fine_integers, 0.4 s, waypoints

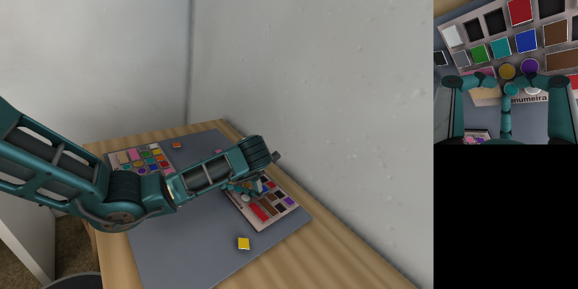R 607 -16 21, 12 14 -98, -65 -73 -19, 33, tips 0 -25 136, 21 12 136, -21 12 136. Base. Camera 283 -324 476, 47 66 -58, 86 -50 12
60652,-1648,2122,-27714,10521,-980,3286,0,-2511,13618,2108,1217,13577,-2143,1237,13621,0,0,0

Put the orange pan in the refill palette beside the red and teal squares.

60650,-1649,3188,-27700,10518,-975,3449,0,-2543,13620,2269,1294,13668,-2181,1251,13615,0,0,-7
